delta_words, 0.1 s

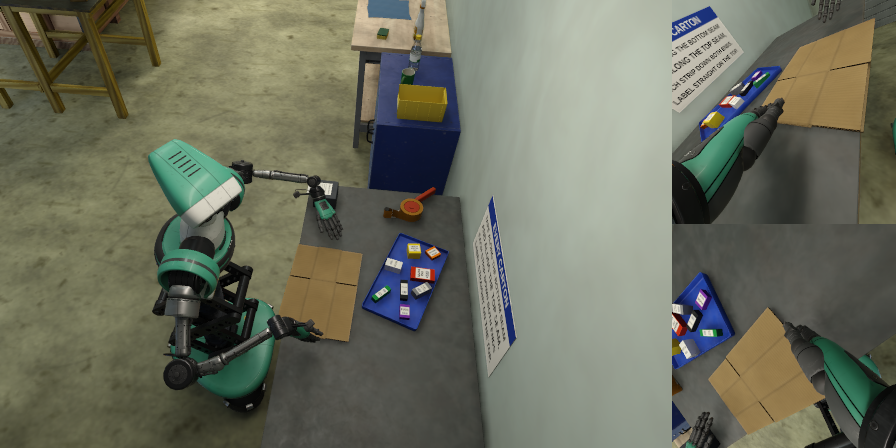R -53 1527 863, 24 35 91, 32 85 -41, 30, tips 56 104 74, 27 143 97, 5 153 102, -17 145 98, -40 122 86. L -13 1637 1365, -3 98 -19, -56 14 82, 29, tips 55 -104 74, 26 -141 100, 4 -154 102, -17 -145 97, -39 -121 88. Base. Camera 2457, 2 76 65, 100 -3 0

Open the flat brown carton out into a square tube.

R right 0 close 1t500500500i500500500r500499500l500501498 L left 4 down 8 away 12 tipaway 3 cw 7 tipright 6t500500500i500497496m500501500r500501500l499498497 B500500500
